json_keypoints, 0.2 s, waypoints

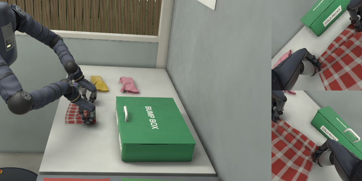R 501 -58 16, -1 1 -100, 98 22 0, 1, tips 14 37 125, 21 52 126, 4 52 125, -13 47 122, -28 49 109. L 483 153 16, 0 0 -100, -100 5 0, 0, tips 16 -37 126, 21 -52 126, 4 -51 126, -12 -47 122, -28 -49 110. Base. Camera 684 -1540 832, 3 92 -39, 100 0 8
{"right": {"points": [501.6, -58.9, 136.3, 490.8, -60.4, 16.4, 510.9, -55.9, 16.3], "thumb": [13.9, 36.5, 125.5], "index": [20.7, 51.7, 126.0], "middle": [3.9, 52.5, 125.5], "ring": [-12.8, 46.7, 121.5], "little": [-27.7, 49.3, 108.7]}, "left": {"points": [484.0, 152.6, 136.1, 473.5, 153.0, 16.2, 493.4, 152.0, 16.1], "thumb": [15.7, -36.9, 125.6], "index": [21.2, -52.0, 125.8], "middle": [4.1, -51.1, 125.5], "ring": [-12.3, -47.2, 121.9], "little": [-27.7, -49.2, 109.6]}, "base": [0.0, 0.0, 0.000]}

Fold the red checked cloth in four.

{"right": {"points": [503.2, -60.0, 138.2, 492.6, -61.7, 18.3, 512.1, -57.4, 18.2], "thumb": [16.9, 60.5, 116.5], "index": [19.6, 39.7, 120.9], "middle": [4.9, 46.5, 122.5], "ring": [-12.8, 46.6, 121.5], "little": [-27.8, 49.3, 108.7]}, "left": {"points": [485.7, 153.9, 137.0, 475.0, 154.5, 17.1, 494.9, 153.4, 16.9], "thumb": [16.7, -60.8, 116.5], "index": [20.2, -40.0, 120.8], "middle": [4.1, -46.1, 122.5], "ring": [-12.3, -47.1, 121.9]}}
